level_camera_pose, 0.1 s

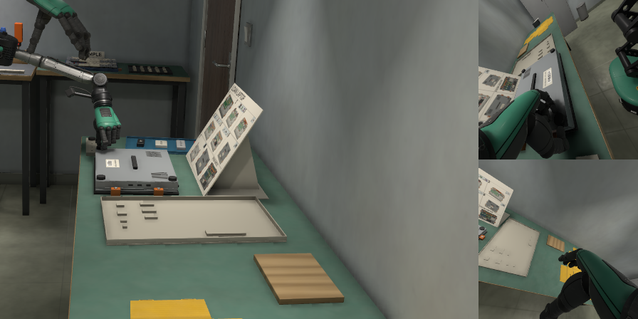R -373 215 1495, 0 100 0, 100 0 -6, 96, tips 15 -12 123, 21 106 124, 4 106 125, -13 107 122, -28 104 102. L -396 618 2160, -1 100 1, -44 -2 90, 16, tips 17 -25 107, 18 -69 108, 7 -44 73, -10 -42 63, -22 -40 56. Base. Camera 658, 2 27 96, 100 -8 0
R407554624500600500600500494096t500500500i500500500m500500500r500500500l500500500 L401655790499600501456498590016t500500500i500500500m500500500r500500500l500500500 B500500500

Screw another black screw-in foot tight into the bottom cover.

L401655790500600501422499563016m500500501r500500502l500500502
